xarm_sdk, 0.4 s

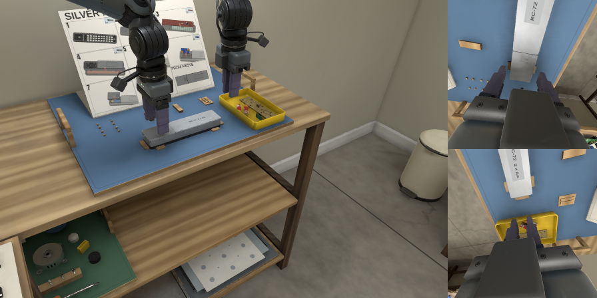R 268 -144 109, 0 0 -100, 100 0 0, 20. L 273 83 74, 0 0 -100, -100 1 0, 68. Base. Camera -412 356 530, 65 -47 -60, -56 -83 4
right.set_servo_cartesian([267.9, -144.3, 109.3, 179.7, 0.1, 90.2])
right.set_gripper_position(180)
left.set_servo_cartesian([273.4, 82.8, 74.0, -179.8, 0.0, -90.4])
left.set_gripper_position(614)
base.move(0.0, 0.0, 0.0)

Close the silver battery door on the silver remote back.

right.set_servo_cartesian([267.8, -144.1, 108.8, 179.8, 0.1, 90.2])
left.set_servo_cartesian([272.8, 149.0, 109.1, -179.9, 0.1, -90.4])
